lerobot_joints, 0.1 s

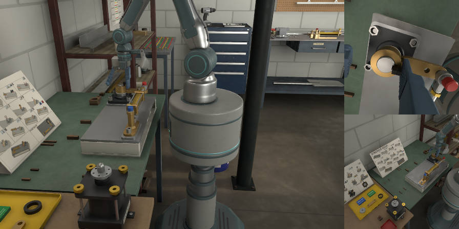R joints 14 15 132 0 34 -106, 401 -94 975, -1 0 -100, -100 -3 1, 84. Torso joints 207. Base. Camera 15 1254 1441, 10 -91 -41, -99 -11 0
{"j1.pos": 14.2, "j2.pos": 14.9, "j3.pos": 131.6, "j4.pos": -0.3, "j5.pos": 33.9, "j6.pos": -105.6, "grip.pos": 94, "t1.pos": 206.7, "forward.pos": 0.0, "left.pos": 0.0, "turn_left.pos": 0.0}

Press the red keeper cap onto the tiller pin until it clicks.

{"j1.pos": 14.0, "j2.pos": 15.4, "j3.pos": 130.6, "j4.pos": -0.2, "j5.pos": 34.3, "j6.pos": -105.4, "grip.pos": 94, "t1.pos": 206.7, "forward.pos": 0.1, "left.pos": 0.0, "turn_left.pos": 0.0}
